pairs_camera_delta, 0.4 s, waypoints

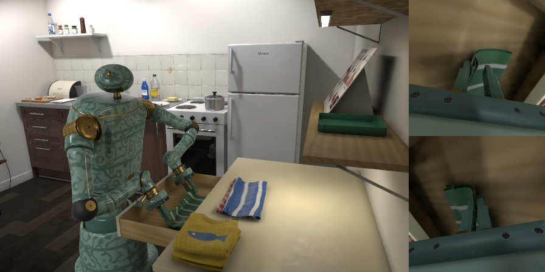R -162 370 1325, 54 84 4, -76 47 44, 5. L -60 297 1575, 55 84 3, 75 -48 -45, 24. Base. Camera 1392, -2 -96 -27

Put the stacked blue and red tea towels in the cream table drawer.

R: position x=-8 y=-5 z=+1 rotation rx=+2.1 ry=-1.8 rz=+6.1 grip=+23 | L: position x=-8 y=-5 z=+2 rotation rx=+2.1 ry=-1.8 rz=+6.0 grip=+4 | base forward=+0 left=+0 turn_left=+0.0
